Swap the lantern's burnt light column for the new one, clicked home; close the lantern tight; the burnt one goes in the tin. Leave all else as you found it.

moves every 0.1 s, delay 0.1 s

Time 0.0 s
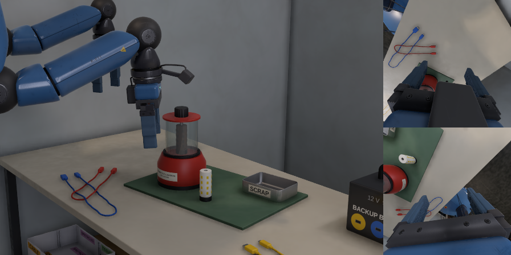C515 R478587557506600503497503400094e403552529 L437581674500600500538500593094e369541635

hold
B501495500
B504484501
B509469502
B512457503
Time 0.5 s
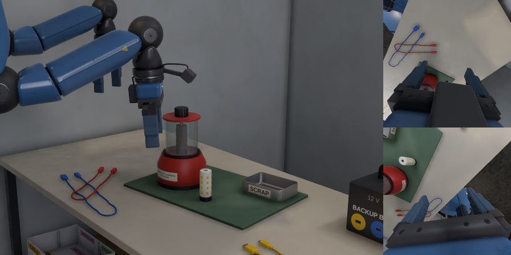C515 R480586555506600502498502400094e405552527 L439581673501600500538500593094e372541633

B514449503
B514447503
B513452503
B510462503
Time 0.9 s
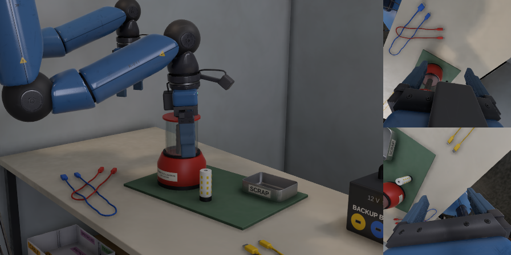C515 R498587543506600503498503400094e423552514 L456581660500600500537500593094e388541620

B507477502
B502492501
hold
hold
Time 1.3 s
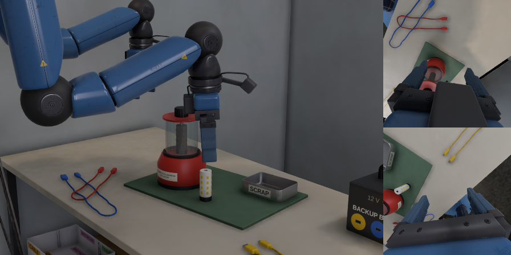C515 R508588536505600503499503400094e433552507 L465581652500600501536499593094e398541612

hold
hold
hold
hold
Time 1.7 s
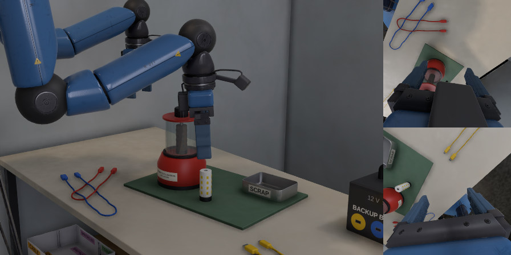C515 R506587537506600503499503400094e432552508 L463581654501600500536500593094e397541613

hold
hold
hold
R498498509503511498500 L499501498500508498500
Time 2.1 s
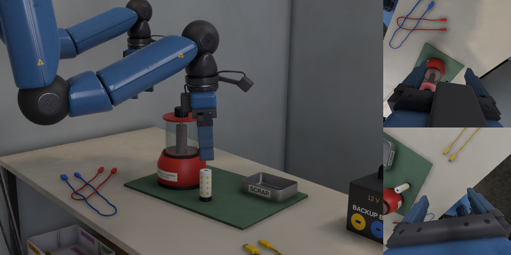C515 R507587537506600503499503400094e433552507 L464581653500600500536500593094e397541613

R499497518507522497496 L500503495501518496500
R499495525510531497500 L501504492501527494500
R498493531513538496494 L500505491502534492500
R496492534515541497500 L499506491504537491500
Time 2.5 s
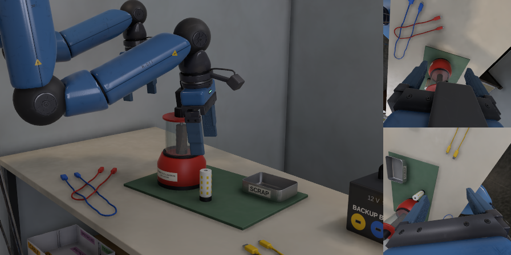C515 R507585546513599511463515408088e431552507 L464582651508600500564495577094e394543611

R495492534517541499497 L499506492505537491500
R496492535518541500500 L499506491506537492500
R497492535519541502497 L499506491507537492500
R497492535521541504500 L500506491508537491500
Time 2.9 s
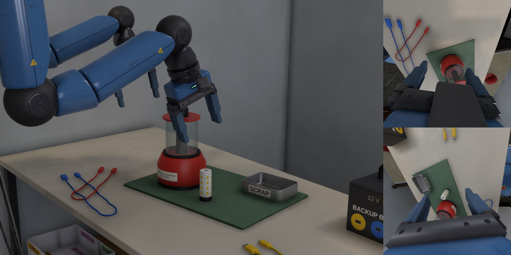C515 R505582561526594523418534454082e427553506 L464585647521598500594480529094e386547607

R497493535521541507497 L500505491510536491500
R495492536520543510500 L500505491511536491500
R494492537519544513497 L500506491512535491500
R494492537517544516500 L500506491514534491500
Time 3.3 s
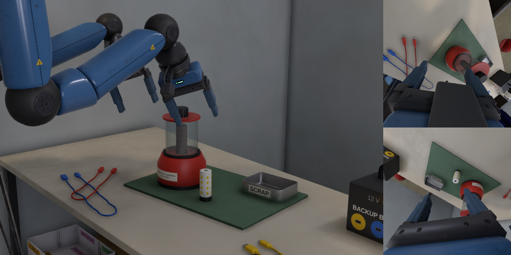C515 R504579575533589531406530515079e427552507 L464587643533594499592468479094e378550602

R494493537515544518500 L500506490515534491500
R494493535512543519500 L501506490515532490500
R493494533509542520495 L503506491515529488500
R492494532506542519500 L504507490515527486500
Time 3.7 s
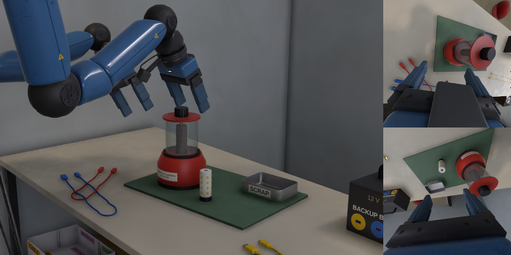C515 R501576593530591528440495580071e435551517 L464591638548588499558467426094e370552597

R492494531504541519500 L505507490516524485500
R493494531502541518500 L506507490515519485500
R493494531501542516495 L508508490514516484500
R492493531500543515500 L509508490513514482500
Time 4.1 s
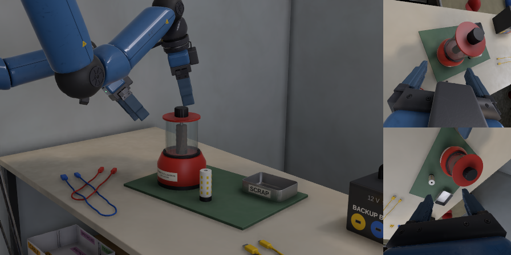C515 R498573608519597517504482598066e444546533 L467594634567574499523478405094e362553592

R492493530499543514497 L509507490511511481500
R493493530497544512500 L509506491511509482500
R493494529496542511500 L508506492511507483500
R494495524496534508500 L507505493509505486500
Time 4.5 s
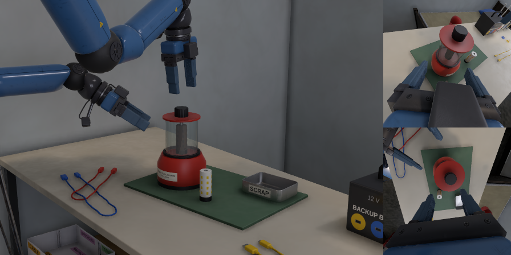C515 R494570621506600505566492574063e451535550 L471597630584554498502492400094e356553588

R496496517497524505500 L504503495506504491500
R498497509498513502500 L502501497503502495500
hold
hold
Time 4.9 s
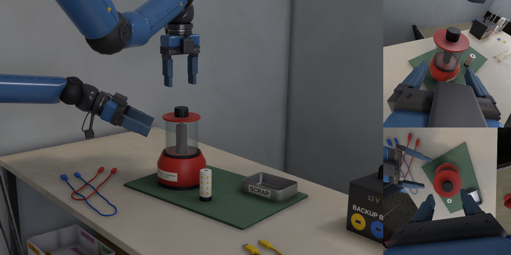C515 R493569628500600499586500551063e455527559 L473599628590543498498500400094e355552587

hold
hold
hold
hold
R501500499
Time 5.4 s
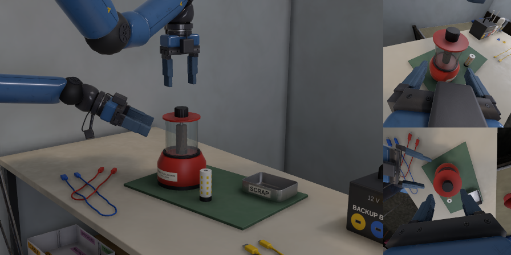C515 R493569628501600499586500551063e455527559 L473598628590543498498500400094e355552587

hold
hold
hold
R499502500 L500502500
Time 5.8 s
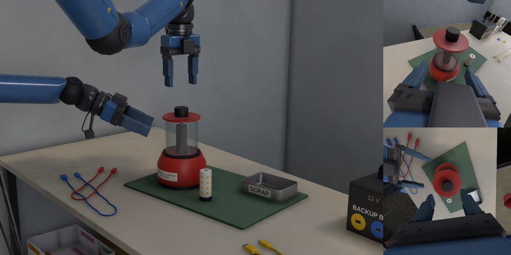C515 R493569627501600500586500551063e455527559 L473598628590543498498500400094e355552587

R499509500e500509500 L500509500e500509500
R500516500e500517500 L500516500e500517500
R500517500e501519500 L500517500e499519499
R501512501e501514500 L500513500e499515500
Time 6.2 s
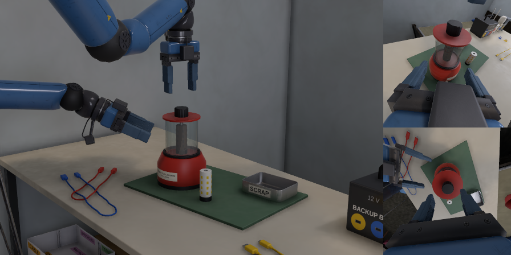C515 R493574627501600499586500551063e455531559 L473603628590543498498500400094e355556587

R500506500
hold
hold
hold
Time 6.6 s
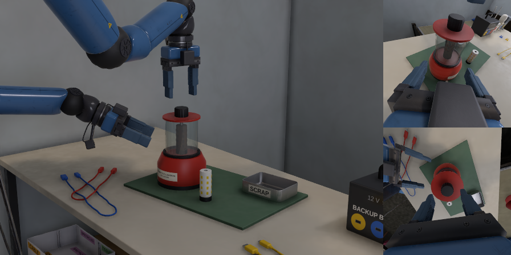C515 R493577627501600500586500551063e455535559 L473606628590543498498500400094e355560587

R500500500
R500501500500500500491 L502501500
R501508500 L510502500
R502515500 L518503500
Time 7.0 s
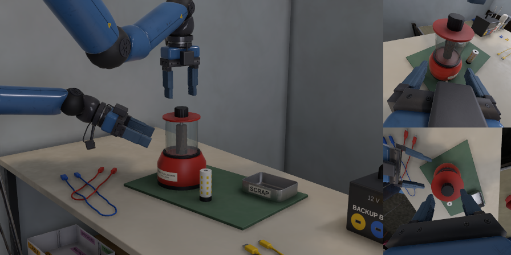C515 R493577627501600500586500551063e455535559 L473606628590543498498500400094e355560587

R502516500 L523505499501500500500
R501514500 L525506499
R500514500 L526505500
R500514500 L525505500
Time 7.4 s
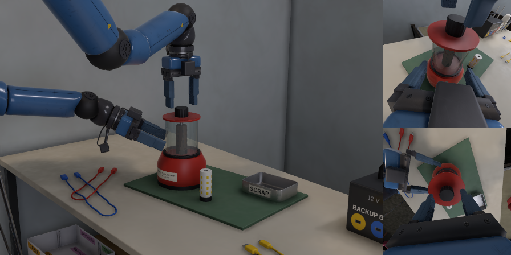C515 R494584627501600499586500551058e455535559 L484608628590543498498500400094e362560592

R499513500 L521507499
R499511500 L516508499
R500506499 L508509500
R500501499 L502509501
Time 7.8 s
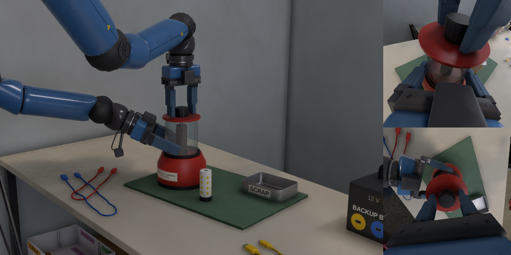C515 R494590627501600499586500551054e454536558 L493612627590543498498500400094e371559596

hold
R500500501500500500460 L497508499
R501501501500500501460
R501501501500500501460
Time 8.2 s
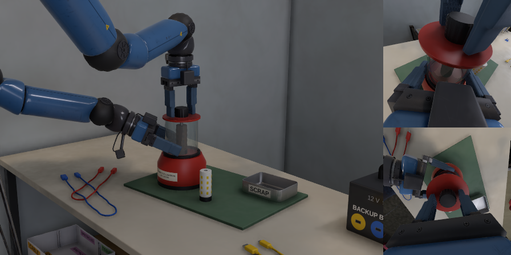C515 R493590627501600500586500551054e454536558 L493612628591541498498500400094e373559596

hold
R501500501500500500460
R500500500500500500464
hold
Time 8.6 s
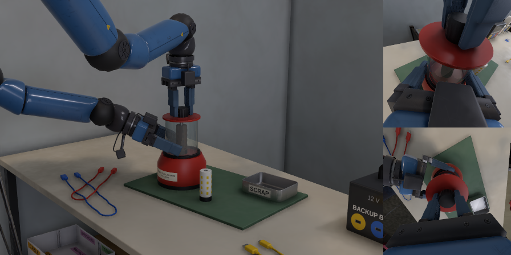C515 R494590627500600500586500551036e455536558 L493612628591541498498500400094e373559596

hold
R500500501500477500500
R500500501500454500500
R500500500500446500500
R500500500500445500500
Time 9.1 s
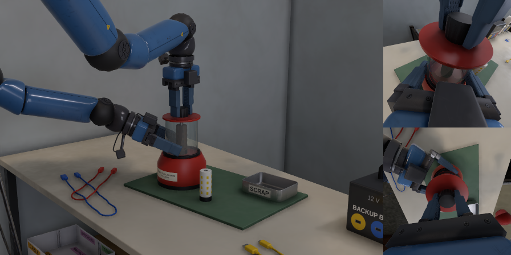C515 R494590627500600500564500577036e455536558 L493612628591541498498500400094e373559596

R500500500500445500500
R500500500500446500500
R500500500500446500500
R500500500500446500500
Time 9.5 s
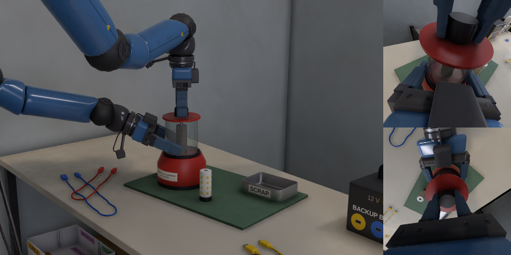C515 R494590627500600500485500599036e455536558 L493612628591541498498500400094e373559596

R500500500500445500500
R500500500500445500500
R500500500500446500500
R500500500500446500500
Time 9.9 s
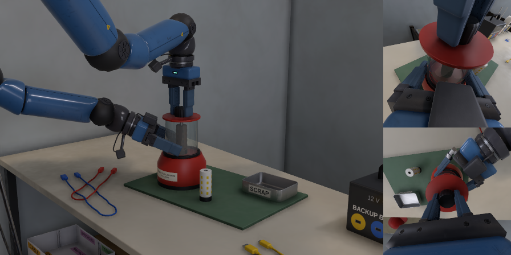C515 R494590627500600500423500564036e455536558 L493612628591541498498500400094e373559596

R500500500500446500500
R500500500500445500500
R500500500500445500500
R501500500500446500500
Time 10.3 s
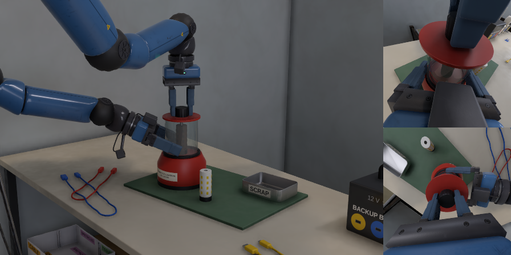C515 R494590627500600500403500475036e455536558 L493612628591541498498500400094e373559596

R501500500500446500500
R501500500500446499500
R501500500500446500500
R501500500500446500500
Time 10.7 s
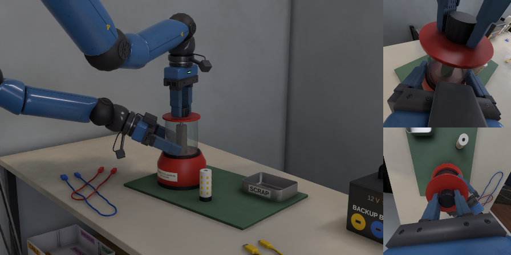C515 R494590627500600500453500412036e455536558 L493612628591541498498500400094e373559596

R501500500500446499500
R501500500500446500500
R501500500500446500500
R501500500500449500500
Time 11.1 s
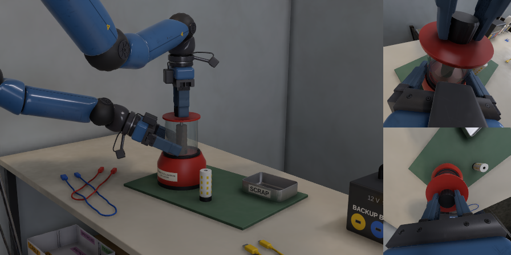C515 R494590627500600500534500406036e455536558 L493612628591541498498500400094e373559596

R501500501500469500500
R501500501500490500500
hold
hold
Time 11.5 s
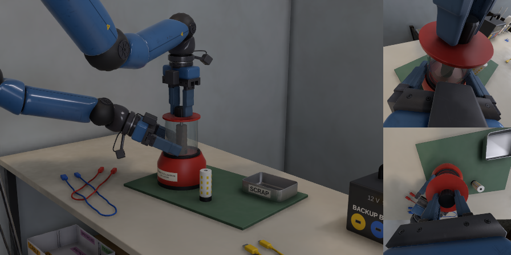C515 R494590627500600500574500433036e455536558 L493612628591541498498500400094e373559596

hold
hold
hold
hold
R501500501500500500511
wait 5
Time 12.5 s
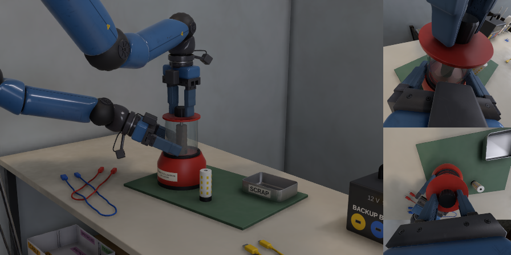C515 R494589627500600500574500433047e455536558 L493612628591541498498500400094e373559596

R501501501500512500500
R501501501500534500500
R501500501500549500500
R501500500500554500500
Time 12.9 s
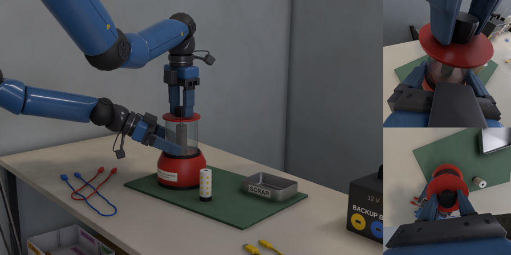C515 R494589627500600500556500417047e455536558 L493612628591541498498500400094e373559596

R501501500500555500500
R501501500500554500500
R501501501500554500500
R501501501500554500500
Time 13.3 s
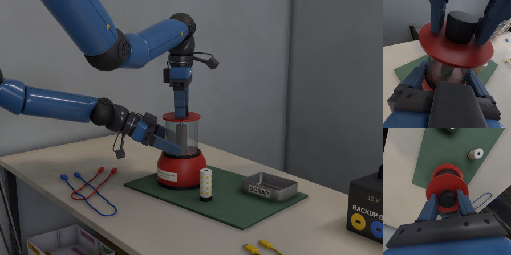C515 R494589627500600500476500403047e455536558 L493612628591541498498500400094e373559596

R501500501500554500500
R501500501500555500500
R501500501500555500500
R500501501501554500500
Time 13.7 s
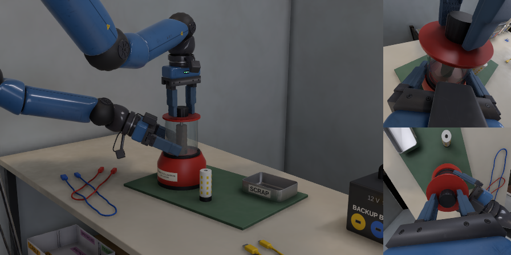C515 R494589627501600500412500453047e455536558 L493612628591541498498500400094e373559596

R500501500501554500500
R501501500500554501500
R501501501500554501500
R501500501500554500500
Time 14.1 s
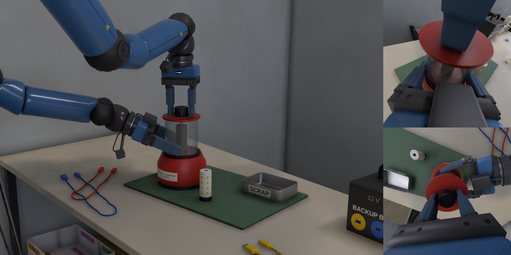C515 R494589627500600500406500533047e455536558 L493612628591541498498500400094e373559596

R501500501500554500500
R501501501500555500500
R501501500500555500500
R501500500501554500500
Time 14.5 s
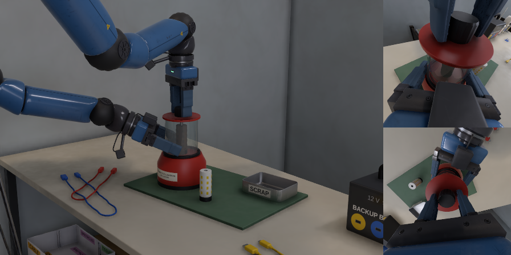C515 R494589627501600500452500588047e455536558 L493612628591541498498500400094e373559596

R501501501501554500500
R501501501500554501500
R501500501500554501500
R501500501500554500500
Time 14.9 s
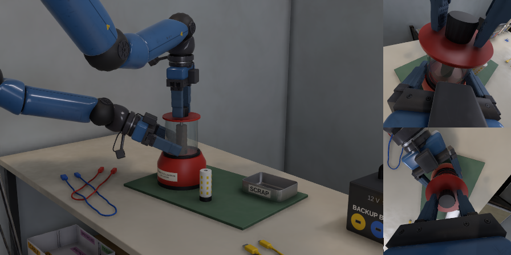C515 R494589627500600500543500590047e455536558 L493612628591541498498500400094e373559596

R501501500500554500500
R500501500500554500500
R501501501500554500500
R501500501500555500500
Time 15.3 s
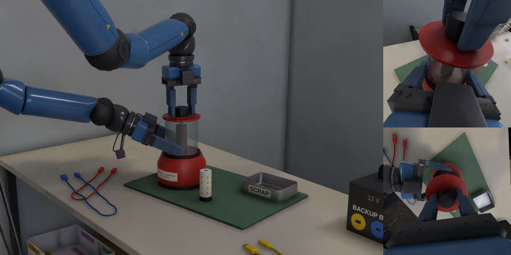C515 R494589627500600500592500539047e455536558 L493612628591541498498500400094e373559596

R501500501500542500500
R501501500500519500500
R501501501500505500500
hold
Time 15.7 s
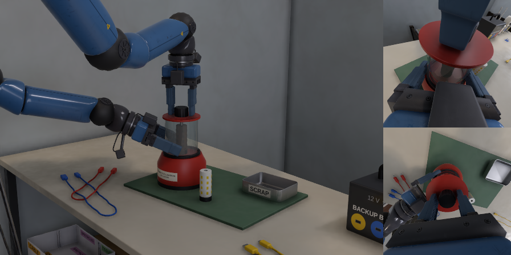C515 R494589627500600500596500471047e455536558 L493612628591541498498500400094e373559596

R501500501500499500460
R501501500500499500460
R500501500500500500460
hold
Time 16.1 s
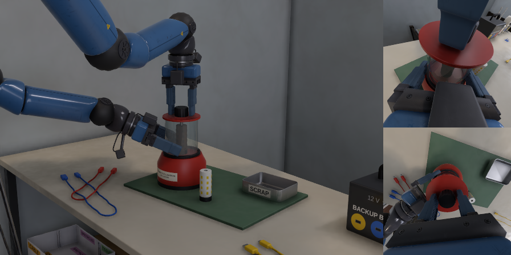C515 R494589627500600500596500471047e455536558 L493612628591541498498500400094e373559596

hold
R501501501500500500463
hold
hold
R501500501500487500500
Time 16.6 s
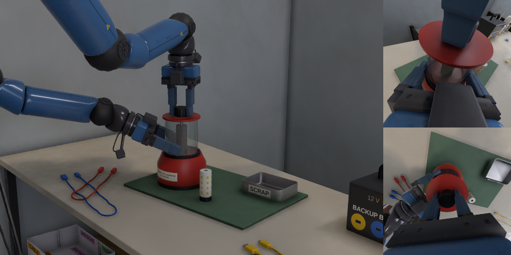C515 R494589627501600500596499470037e455536558 L493612628591541498498500400094e373559596

R501500501500465500500
R501500501500451500500
R501500501500447500500
R501500501500446500500
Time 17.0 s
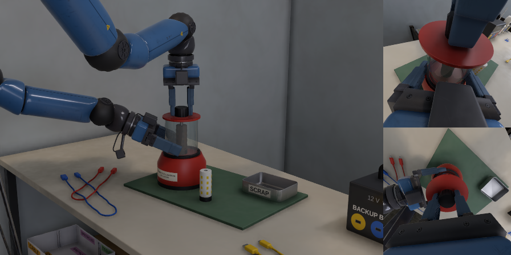C515 R494589627500600500600500505037e454536558 L493612628591541498498500400094e373559596

R501500501499446500500
R501500501499446500500
R501500501500446500500
R501500501500445500500
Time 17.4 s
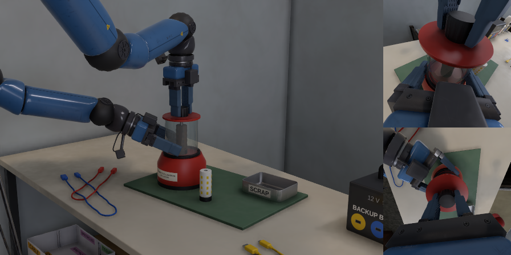C515 R494589627500600500555500584037e455536558 L493612628591541498498500400094e373559596

R501500501500446500500
R501500501500446500500
R501500501500446500500
R501500501500446499500
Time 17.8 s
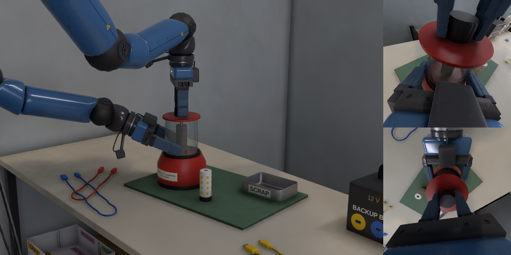C515 R494589627500600500485500599037e455536558 L493612628591541498498500400094e373559596

R501500501500446499500
R501500501500446500500
R501500501499446499500
R501500501500445499500
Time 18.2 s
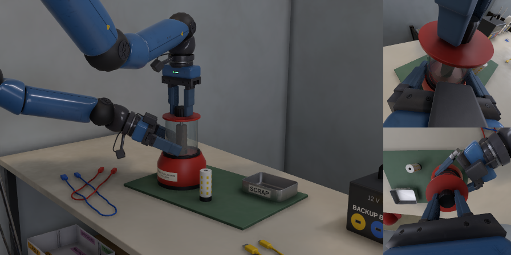C515 R494589627500600500417500555037e455536558 L493612628591541498498500400094e373559596

R501500501500446499500
R501500501500446499500
R501500501500446499500
R501500501500445499500
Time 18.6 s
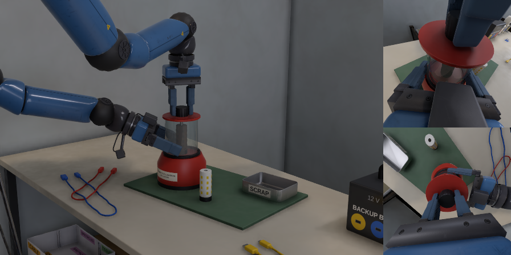C515 R494589627500600500406500465037e455536558 L493612628591541498498500400094e373559596

R501500501500445499500
R501500501500446499500
R501500501500446499500
R501500501500446499500
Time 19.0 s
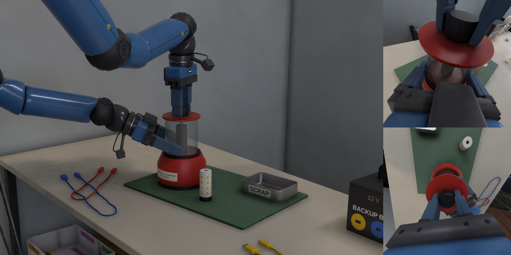C515 R494589627500600500463499407037e455536558 L493612628591541498498500400094e373559596

R501500501500446499500
R501500501500446500500
R501500501500446500500
R501500501500458500500
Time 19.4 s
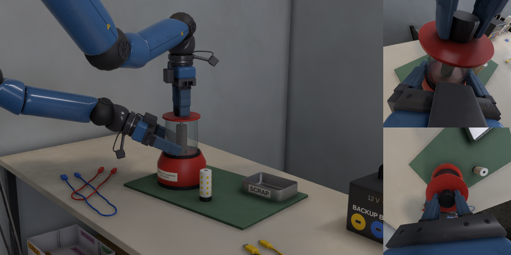C515 R494589627500600499544499410037e455536558 L493612628591541498498500400094e373559596

R501500501500480500500
hold
hold
R501500501500500500510
